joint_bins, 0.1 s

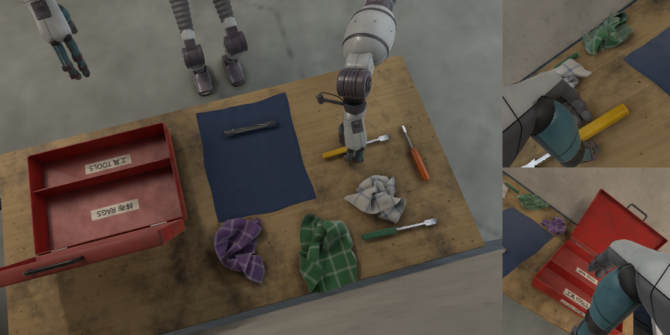R joints 55 103 19 126 -80 83 -140, 524 -399 1171, 0 0 -100, 100 0 0, 119, tips 21 -14 152, 30 130 154, 6 130 155. L joints 116 50 -82 89 60 -61 42, 914 287 821, 1 0 -100, -100 3 -1, 40, tips 21 -28 153, 30 -88 155, 6 -88 154. Torso joints 283. Base. Camera 1243 -107 2020, -29 6 -96, 31 95 -4

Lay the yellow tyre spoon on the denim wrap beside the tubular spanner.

128 128 128 128 128 128 128 255 128 128 128 128 128 128 128 128 128 128 128 128 128 128 128 128 70 128 128 128 128 129 128 128 129 128 128 128 128 128
